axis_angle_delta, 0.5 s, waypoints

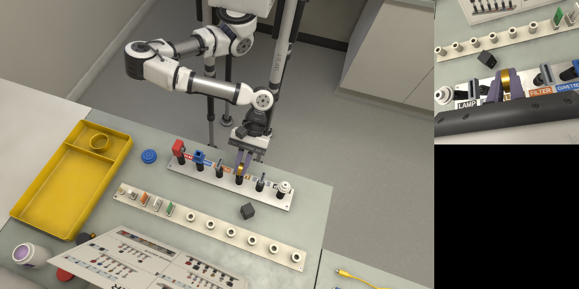R 668 168 114, 70 -1 -71, -1 -100 0, 12. Base. Camera 1035 245 903, -47 -19 -86, -36 93 -1

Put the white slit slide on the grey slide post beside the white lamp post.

position: 0.0 0.0 0.3; rotation: 0.08 0.02 1.00 0.5; gripper: 2.6
base: 0.0 0.0 0.0
